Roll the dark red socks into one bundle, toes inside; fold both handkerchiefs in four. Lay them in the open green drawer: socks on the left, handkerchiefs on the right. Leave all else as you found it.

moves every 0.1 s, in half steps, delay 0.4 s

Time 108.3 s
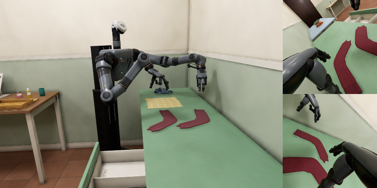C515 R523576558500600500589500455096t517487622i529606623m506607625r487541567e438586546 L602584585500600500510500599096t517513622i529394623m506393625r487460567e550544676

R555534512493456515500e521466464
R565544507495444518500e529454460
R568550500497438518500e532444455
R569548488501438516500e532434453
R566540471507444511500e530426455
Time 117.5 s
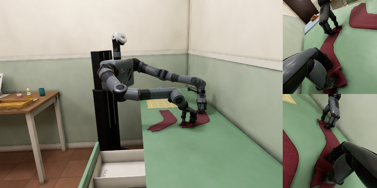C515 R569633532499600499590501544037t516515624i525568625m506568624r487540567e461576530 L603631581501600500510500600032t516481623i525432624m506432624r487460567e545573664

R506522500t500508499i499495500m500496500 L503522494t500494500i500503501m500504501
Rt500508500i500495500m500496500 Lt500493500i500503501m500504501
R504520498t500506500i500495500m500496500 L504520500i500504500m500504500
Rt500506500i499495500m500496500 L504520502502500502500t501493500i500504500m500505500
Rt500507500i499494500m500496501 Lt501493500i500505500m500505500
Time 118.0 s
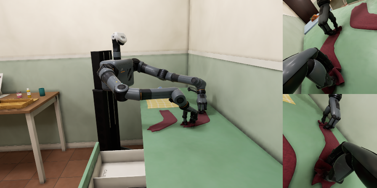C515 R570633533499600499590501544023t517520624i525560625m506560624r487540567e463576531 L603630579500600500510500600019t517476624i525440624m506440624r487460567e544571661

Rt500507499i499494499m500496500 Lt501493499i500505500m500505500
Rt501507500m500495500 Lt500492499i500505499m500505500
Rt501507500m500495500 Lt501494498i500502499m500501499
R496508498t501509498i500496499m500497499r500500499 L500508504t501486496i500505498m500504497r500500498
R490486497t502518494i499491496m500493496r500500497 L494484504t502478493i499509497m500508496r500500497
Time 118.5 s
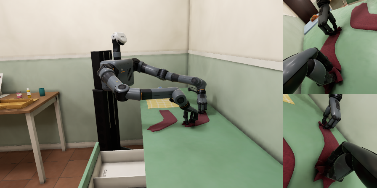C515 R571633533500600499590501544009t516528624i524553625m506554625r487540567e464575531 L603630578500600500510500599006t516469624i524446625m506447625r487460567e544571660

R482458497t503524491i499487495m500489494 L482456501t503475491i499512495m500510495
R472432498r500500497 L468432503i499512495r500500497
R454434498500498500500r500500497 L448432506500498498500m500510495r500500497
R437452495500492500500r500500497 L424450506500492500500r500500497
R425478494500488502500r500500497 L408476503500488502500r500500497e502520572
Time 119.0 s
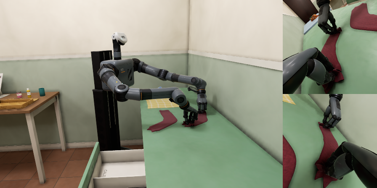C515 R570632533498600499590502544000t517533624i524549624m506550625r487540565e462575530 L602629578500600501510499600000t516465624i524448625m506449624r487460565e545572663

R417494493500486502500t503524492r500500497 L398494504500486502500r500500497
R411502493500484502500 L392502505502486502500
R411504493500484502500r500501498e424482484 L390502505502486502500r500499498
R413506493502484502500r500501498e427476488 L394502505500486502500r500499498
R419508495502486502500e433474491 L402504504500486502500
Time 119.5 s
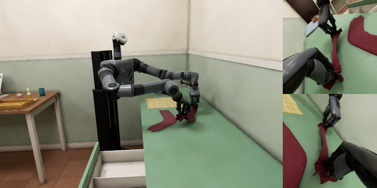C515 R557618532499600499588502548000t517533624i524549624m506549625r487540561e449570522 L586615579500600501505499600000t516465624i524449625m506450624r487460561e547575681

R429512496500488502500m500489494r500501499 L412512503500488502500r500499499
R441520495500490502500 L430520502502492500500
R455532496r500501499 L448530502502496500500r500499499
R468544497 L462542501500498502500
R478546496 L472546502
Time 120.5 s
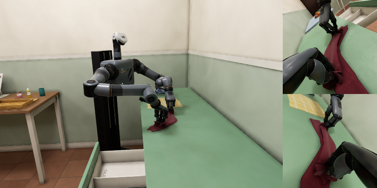C515 R522628529498600499577502563000t517533624i524549624m506549625r486543556e419564519 L543625581499600503486497599000t516465624i524449625m506450625r486458556e540589694

R500502500
hold
hold
hold
R500502500
hold
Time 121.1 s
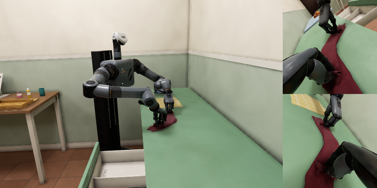C515 R520631529498600499577502563000t517533624i524549624m506549625r486543556e418565519 L541629581499600503486497599000t516464624i524449625m506450625r486458556e539591694

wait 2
R498500498t502520493i499492497m500493496r500500501 L500500506t503481493i499508497m500506496r500500501
R496500496t501503498i501509502m500510500r500499505 L499500510t502498499i501492501m500491500r500501504
R494502497t500484500i502524502m500528501r500498508 L499500512t501518500i502476501m500478500r500503507
R494502497t500477500i503529501m500531500r500500507 L499500512t501526500i503472500m500475500r500501506
R496500496t500477500i503527498m500524499r500499505 L499500510t500525500i502478499m500480500r500500506
R496500496t500488499i502522495m500516498r500499503 L499500510t500512500i501488499m500486500r500500504
R496500494i502517495m500510498r500499502 L499500512
R496500494t500499500i501510497m500507499 L497498510t500496500i500503500m500501500
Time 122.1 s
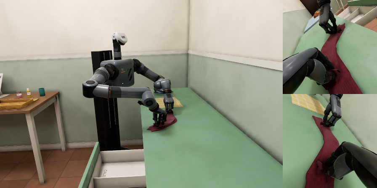C515 R519632528498600499577502563009t517532623i524557627m506559625r487541561e417564519 L541629583499600503486497599009t517466623i525440626m506441624r487459560e539591696

R494500497i500499502m500500501 L498486506t500501500i500498500m500498500
R494500497i499493503m500496501 L500470502t500504500i500496500m500496500
R496500494m500495501 L500456500
R496500494m500496501 L500448500
R494500497 L500446500
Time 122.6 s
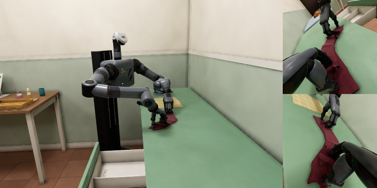C515 R518632527498600499577502563063t517510623i528590621m506588623r487540566e416564519 L541628586499600502486497599054t517489624i527418625m506418624r487460566e538591699

R494500497m500499500 L500448500
L500460500
L500470500
L500486502
L500496500
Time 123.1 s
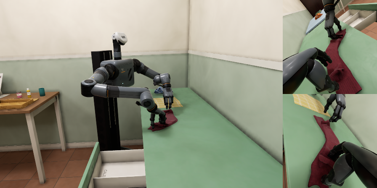C515 R516632525498600499578502563057t517510623i527584624m506583625r487540566e415563519 L541617586499600502486498599061t517492624i527414625m506414624r487460566e541586698

hold
hold
R500502500 L500500500
R500506500
R500512500
R498514500i500499500
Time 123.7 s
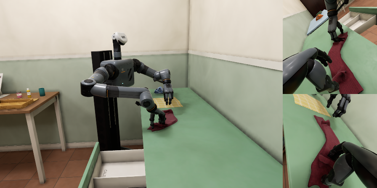C515 R516632525498600499578502563057t517510623i527584624m506583624r487540566e414563519 L541610586499600503486497599061t517492624i527414625m506414624r487460566e543584697

R498516498
Rm500501501
Ri500500501
hold
Rm500502501
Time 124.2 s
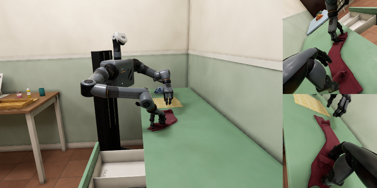C515 R516632525499600499577501563056t517510623i527583624m506582624r487540566e415563519 L540610586499600502486497599061t517492624i527414625m506414624r487460566e543584697

Rm500502501
hold
R498516498t500503500i500497500m500498501
Rt500505500i500495500m500496501
Rt500505500m500495500
R496516496498500504500t500505500i500495500m500495500
Rt500504500i500495500m500495500
Rt500504500m500496500
Rt500504500i500495500m500496500
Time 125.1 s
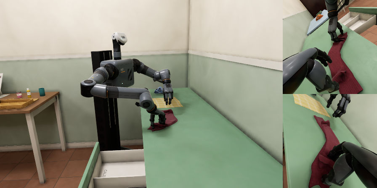C515 R516632526500600500577500563052t517513623i527581625m506580624r487540566e414564519 L540610587499600502486497599061t517492624i527414625m506414624r487460566e543584697

Rt500504500i500495500m500496501
Rt500504500m500496501
Rt500504500i500495500m500496500
Rt500504500i499495500m500495500
Rt500504500i499495500m500495500
Rt500504500i499495500m500495500
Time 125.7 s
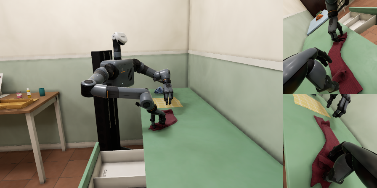C515 R517632526500600500577500564040t517520624i526578625m506574624r487540566e415564519 L541610587499600502486497599061t517492624i527414625m506414624r487460566e543584697

Rt500504500i499495500m500495500
R494518497t500504500i499494500m500495500
Rt500504500m500495500
Rt500504500i500497500m500495500
Rt500504500i500500499m500495500
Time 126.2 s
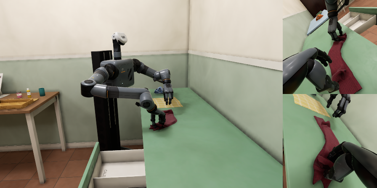C515 R517632526500600500577500563029t517526624i526573625m506569624r487540566e415564519 L540610587499600502486497599061t517492624i527414625m506414624r487460566e543584697

Rt500505500m500495500
Rt500505500m500495500
R494518497t500505500i500502501m500501501
Rt500505499i500503501m500502500
Rt500506499
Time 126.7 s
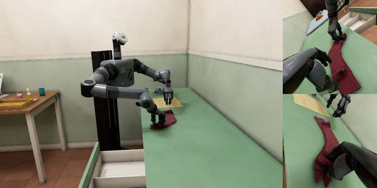C515 R517632526500600500577500563019t517531624i526570624m506563624r487540566e415564519 L540610587499600502486497599061t517492624i527414625m506414624r487460566e543584697

hold
Rt500504500m500501501
Rt500503500m500501501
Rt500504500
Rt500505500
Rt500505500
Rt500506500
Rt500506498i500499501m500498500
Rt501515494i500494499m500494498r500500498
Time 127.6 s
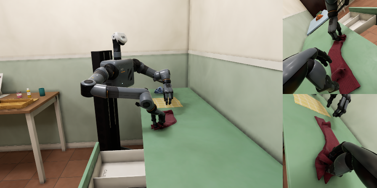C515 R516632525500600499577501563011t517539624i526571624m506562624r487540566e414564519 L540610586499600502487497599061t517492624i527414625m506414624r487460566e543584697

Rt502521490i499490498m500489496r500500497
R496516498t502521490i499490498
Rr500500497
Rr500500497
R496516498
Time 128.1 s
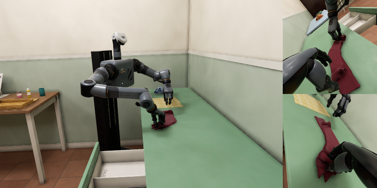C515 R516632525499600499577501563006t517544624i526570624m506563624r487540566e415564519 L540610587499600502486497599061t517492624i527414625m506414624r487460566e543584697

Rr500500497
hold
R496512498r500501497 L502500500
R498494498 L508494505500494500500
R500472498r500501498 L517486511500488498500
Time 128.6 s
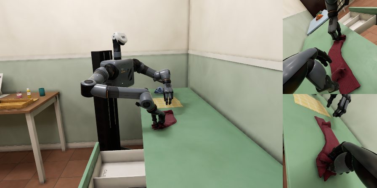C515 R516632526499600499577501563003t517545623i525567624m506562624r487540561e415564519 L540610587499600502486497599061t517492624i527414625m506414624r487460566e543584697

R504446500r500501499 L526478520500482498500
R506426502r500501499 L531472530498478500500e502484526
R508418501t503519492r500501499 L537468535498472500500
R510414501 L543464539500468498500
R510416501 L543464537500468498500
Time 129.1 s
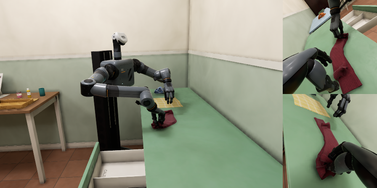C515 R516628525498600499577502563002t517546623i525566624m506563624r487542557e414562519 L543608588499600502480498598061t517492624i527414625m506414624r487460566e543584698

R510416499 L541466535500470498500
R510414499500498498500 L535468531500474498500
R510412501498498496500e510472497 L530474528500480500500
R510408503491496493500e504468500 L522482520500484500500
R512404503487494487500e504472500 L515488513500488500500
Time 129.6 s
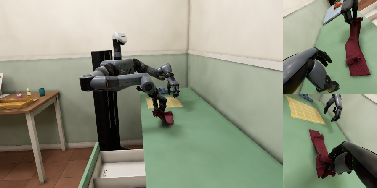C515 R519605525498600499577502563002t517546623i525566624m506563624r486543556e415555518 L554598598500600501454499589061t517492624i527414625m506414624r487460566e543579705

R512404503485494485500e500472502 L506492505
R512404503485494485500 Le502496502
R512404503485494485500
R512404503483494483500
R510408503485494485500 L500502502
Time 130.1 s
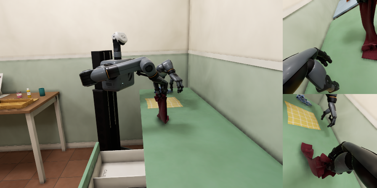C515 R523580525506599492575501566002t517546623i525566624m506563624r486543556e417547518 L561593604500600500440500580061t517492624i527414625m506414624r487460566e543577709

R510412501485494485500
R510426501487494487500
R508438501489494491500
R506456502493496493500
R504470502496498494500
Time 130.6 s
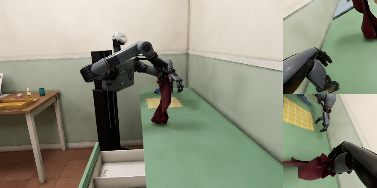C515 R527553525521595478571501570002t517546623i525566624m506563624r486543556e419540518 L561592604500600500440500580061t517492624i527414625m506414624r487460566e543576709

R502486500
hold
R500500500
hold
hold
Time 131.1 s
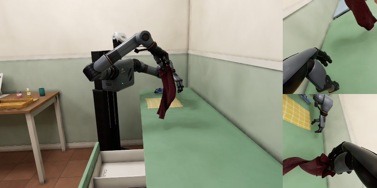C515 R529540525530591471569501573002t517546623i525566624m506563624r486543556e424539518 L561593604500600500440500580061t517492624i527414625m506414624r487460566e543576709

hold
hold
R500498500
hold
hold
